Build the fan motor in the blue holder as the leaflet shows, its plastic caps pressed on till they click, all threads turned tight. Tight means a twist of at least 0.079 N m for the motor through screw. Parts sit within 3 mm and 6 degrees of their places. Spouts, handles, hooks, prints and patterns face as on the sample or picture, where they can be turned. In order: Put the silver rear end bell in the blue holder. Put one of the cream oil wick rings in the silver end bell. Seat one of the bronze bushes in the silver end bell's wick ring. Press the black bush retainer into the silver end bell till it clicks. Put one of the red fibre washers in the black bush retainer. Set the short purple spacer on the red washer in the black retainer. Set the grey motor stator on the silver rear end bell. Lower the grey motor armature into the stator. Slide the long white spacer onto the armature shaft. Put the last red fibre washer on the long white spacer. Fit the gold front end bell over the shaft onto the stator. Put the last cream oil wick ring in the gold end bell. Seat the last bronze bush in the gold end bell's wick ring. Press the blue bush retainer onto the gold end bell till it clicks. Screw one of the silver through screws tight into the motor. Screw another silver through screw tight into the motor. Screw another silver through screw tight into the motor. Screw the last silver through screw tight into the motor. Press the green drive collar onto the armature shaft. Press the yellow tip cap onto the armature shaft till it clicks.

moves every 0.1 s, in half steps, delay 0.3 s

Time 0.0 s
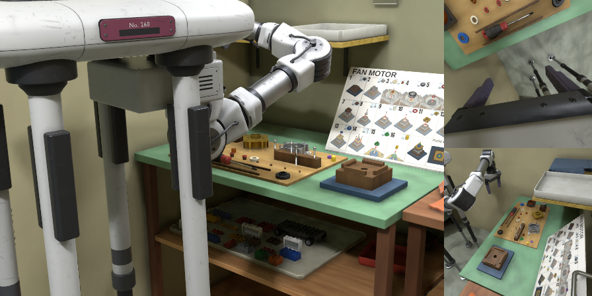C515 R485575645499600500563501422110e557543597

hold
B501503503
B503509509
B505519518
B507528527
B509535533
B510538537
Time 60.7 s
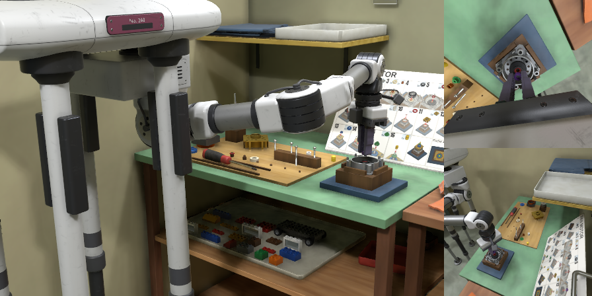C515 R596610615499600500536500407014e543563542

R500504500
R501508502
R503512500
R503512500
R500512500
R500512500
R500512500
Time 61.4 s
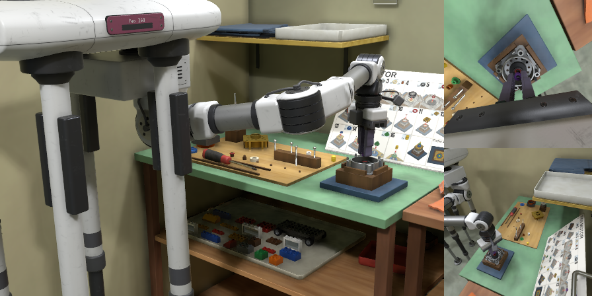C515 R596611615500600500536500407014e543564542

R500512500
R500512500
R500512500
hold
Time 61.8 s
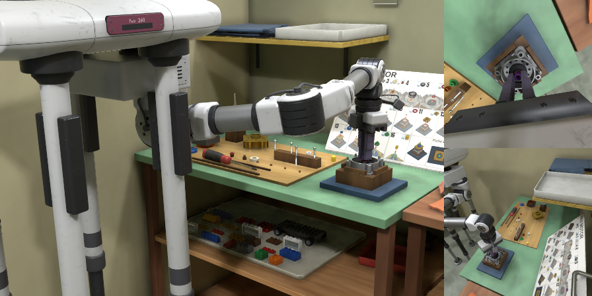C515 R597613615499600500536500407014e544565542

R500500500
hold
hold
hold
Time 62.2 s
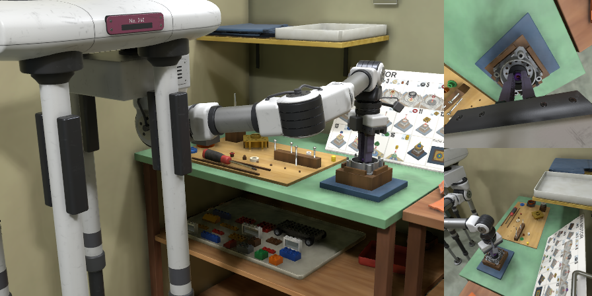C515 R596615615500600500536500407014e544566542

hold
hold
R500500500500500500510
R500500500500500500506
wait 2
R498494501
R495476504
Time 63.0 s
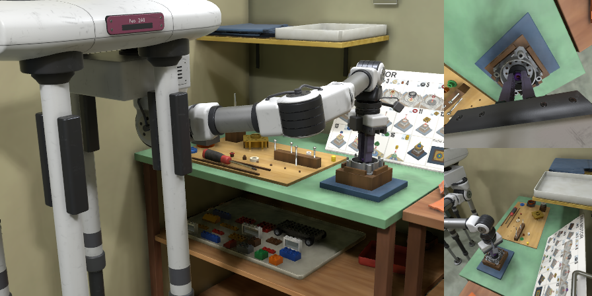C515 R596615615499600500536500407019e544565542

R485460514500498500540
R462464539500494500540
R438480563500490500540
R420494579500488500540
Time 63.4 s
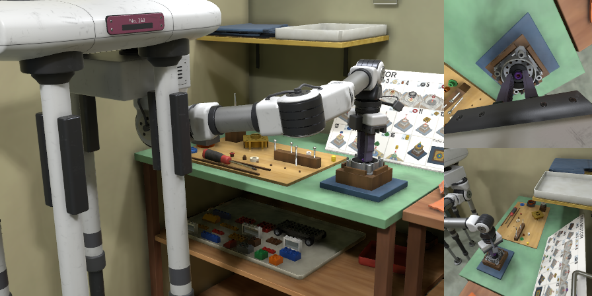C515 R596613615499600500536500407020e543565542

R415498583500488500540
R413500587500488500540
R413502587500488500528
R413504587500488500500
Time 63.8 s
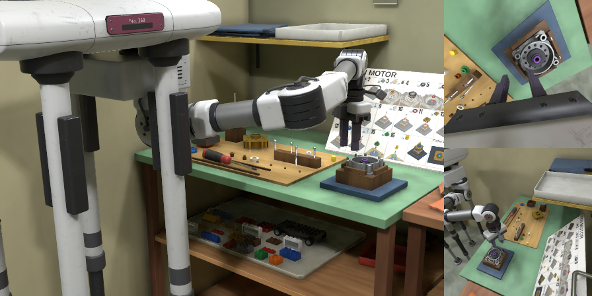C515 R583608628500600500542500409053e546561547

R415506586500488500500
R415506586500486500500
R415504586500486500500
R415504586501488502500
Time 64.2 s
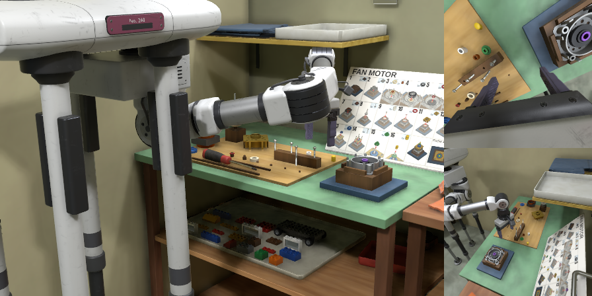C515 R566608645500600500550500413088e550560558

R413504587501488502500
R413506587501488502500
R413504587500486500500
R415504586500486500500
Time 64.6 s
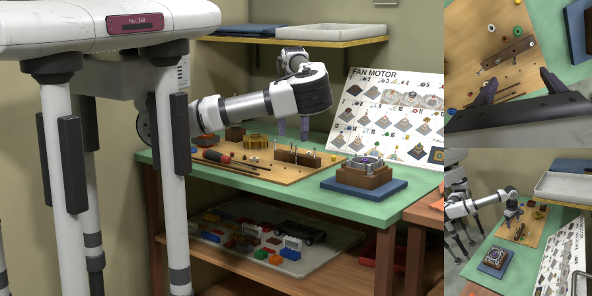C515 R551609660500600500556499417088e552558570

R415504586500488500500
R415506586501488502500
R415506586501488502500
R415506586502486499500
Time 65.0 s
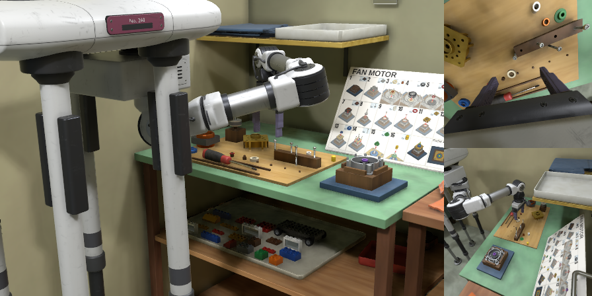C515 R533610677500600499564499423088e553557589

R413504587502488499500
R413504587500488500500
R415504586501488502500
R418504583501488502500
